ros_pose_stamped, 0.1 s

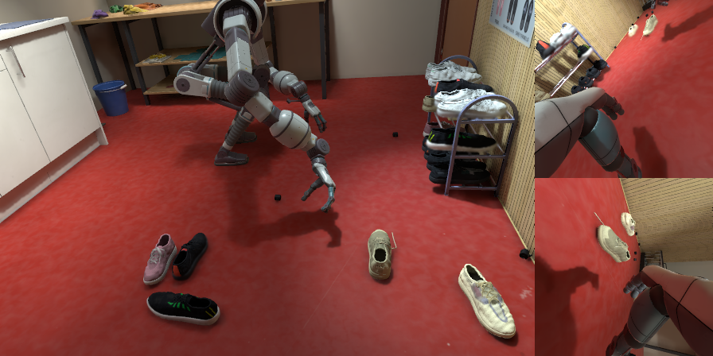R 495 -814 154, -53 -52 -67, 69 -72 0, 107, tips 21 -6 153, 30 122 155, 6 122 154. L 521 1 157, 7 7 -99, -70 72 0, 108, tips 21 7 153, 30 -123 154, 6 -122 155. Base. Camera 485 -2166 1109, -12 85 -51, 99 7 -11
right_pose: {position: {x: 0.4945, y: -0.8139, z: 0.1541}, orientation: {x: 0.848, y: 0.341, z: -0.375, w: 0.154}}
right_gripper: {position: 0.1074}
right_thumb: {thumb_x: 0.0210, thumb_y: -0.0058, thumb_z: 0.1533}
right_index: {index_x: 0.0300, index_y: 0.1219, index_z: 0.1548}
right_middle: {middle_x: 0.0058, middle_y: 0.1220, middle_z: 0.1544}
left_pose: {position: {x: 0.5210, y: 0.0009, z: 0.1575}, orientation: {x: -0.376, y: 0.925, z: 0.020, w: 0.047}}
left_gripper: {position: 0.1084}
left_thumb: {thumb_x: 0.0213, thumb_y: 0.0066, thumb_z: 0.1530}
left_index: {index_x: 0.0302, index_y: -0.1225, index_z: 0.1545}
left_middle: {middle_x: 0.0061, middle_y: -0.1218, middle_z: 0.1547}
base: {forward: 0.0000, left: 0.0000, turn_left: 0.000}

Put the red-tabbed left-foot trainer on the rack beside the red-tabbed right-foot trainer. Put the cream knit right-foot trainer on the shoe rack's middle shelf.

right_pose: {position: {x: 0.4943, y: -0.8139, z: 0.1542}, orientation: {x: 0.849, y: 0.341, z: -0.374, w: 0.154}}
right_gripper: {position: 0.1071}
right_index: {index_x: 0.0300, index_y: 0.1214, index_z: 0.1548}
right_middle: {middle_x: 0.0058, middle_y: 0.1214, middle_z: 0.1543}
left_pose: {position: {x: 0.5208, y: 0.0007, z: 0.1581}, orientation: {x: -0.376, y: 0.925, z: 0.020, w: 0.049}}
left_gripper: {position: 0.1080}
left_middle: {middle_x: 0.0061, middle_y: -0.1220, middle_z: 0.1547}
base: {forward: -0.0544, left: -0.0106, turn_left: 0.100}
